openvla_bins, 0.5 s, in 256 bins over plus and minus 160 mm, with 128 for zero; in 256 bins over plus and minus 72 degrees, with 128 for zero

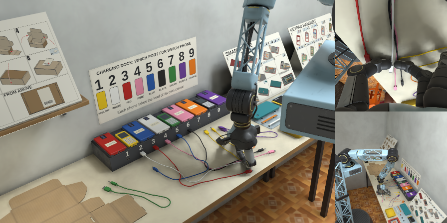R 293 192 1300, 16 82 55, -24 -51 83, 4, tips 0 -11 158, 30 124 157, 0 17 158, -30 125 157. Base. Camera 822, -8 -87 -48

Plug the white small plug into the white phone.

128 128 128 128 128 128 3 128 129 127 128 128 128 128 127 127 128 128 127 128 128 128
